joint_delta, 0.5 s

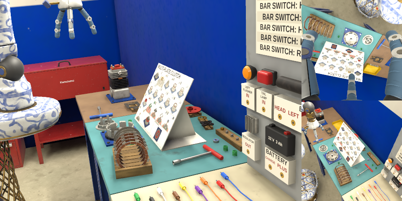R joints 24 -3 -1 92 0 91 -115, 367 -147 1265, 0 0 -100, 0 100 0, 142, tips 0 -82 147, 71 41 147, -71 41 147. Torso joints 574. Base. Camera 532 -1472 1355, 7 96 -28, 99 -10 -9

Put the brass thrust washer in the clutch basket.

R499499501501500500501500 B569404548
